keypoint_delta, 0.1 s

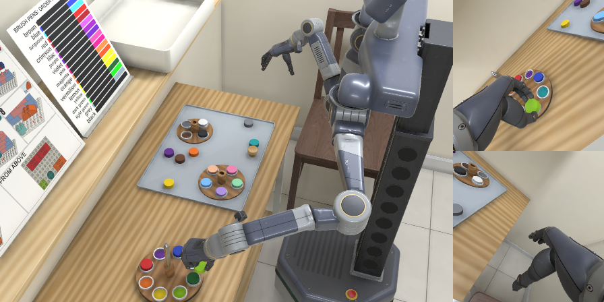R 210 1238 1745, 0 100 0, -95 0 31, 96, tips 15 -12 123, 21 106 124, 4 106 125, -13 107 122, -28 104 102. L -72 1273 849, 1 100 0, 89 -1 -45, 28, tips 15 -24 125, 24 -66 126, 6 -67 126, -10 -43 57, -22 -42 51. Base. Camera 1357, 0 70 72, 100 0 0

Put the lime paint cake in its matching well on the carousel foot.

R500500501500500499500500499 L468508463484501508511500493t501495499i500502500m500504499r500501502l501501502 B500500500
